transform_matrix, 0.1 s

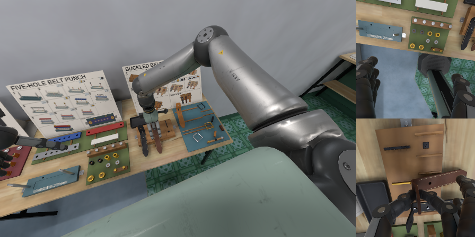R 540 -35 91, -3 1 -100, -100 8 3, 0, tips 0 -6 144, 23 77 145, 0 9 146, -23 77 145. L 400 340 346, 0 0 -100, 0 -100 0, 126, tips 0 76 145, 23 -74 147, 0 -74 147, -23 -74 147. Base. Head -22 54. Camera 123 -25 708, 54 -22 -81, -37 -93 0
right matrix: -0.084 -0.996 -0.033 0.540 -0.996 0.084 0.013 -0.035 -0.010 0.034 -0.999 0.091; gripper: 0.000; thumb: 0.000 -0.006 0.144; index: 0.023 0.077 0.145; middle: 0.000 0.009 0.146; ring: -0.023 0.077 0.145
left matrix: 1.000 0.000 -0.003 0.400 0.000 -1.000 0.000 0.340 -0.003 0.000 -1.000 0.346; gripper: 0.126; thumb: 0.000 0.076 0.145; index: 0.023 -0.074 0.147; middle: 0.000 -0.074 0.147; ring: -0.023 -0.074 0.147
base: 0.000 0.000 0.000
head: -0.384 0.943

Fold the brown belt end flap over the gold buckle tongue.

right matrix: -0.071 -0.997 -0.029 0.542 -0.997 0.070 0.023 -0.036 -0.021 0.031 -0.999 0.089; thumb: 0.000 0.011 0.134; index: 0.023 0.078 0.145; middle: 0.000 -0.020 0.128
left matrix: 1.000 0.000 -0.003 0.400 0.000 -1.000 0.001 0.340 -0.003 -0.001 -1.000 0.346
head: -0.381 0.944
